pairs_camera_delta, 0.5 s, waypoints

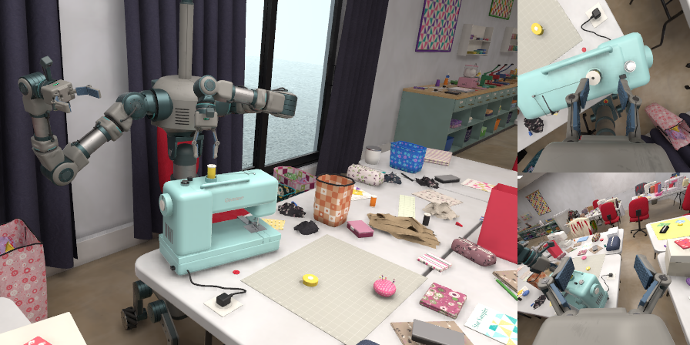R -485 -199 1198, 87 29 -41, -50 49 -71, 96. L -173 -61 1395, 0 100 -4, -97 -1 -23, 48. Base. Camera 793, 7 -94 -33

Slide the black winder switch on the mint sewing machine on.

R: position x=-1 y=+1 z=-1 | L: position x=-58 y=+5 z=+10 rotation rx=+5.0 ry=-2.3 rz=-0.3
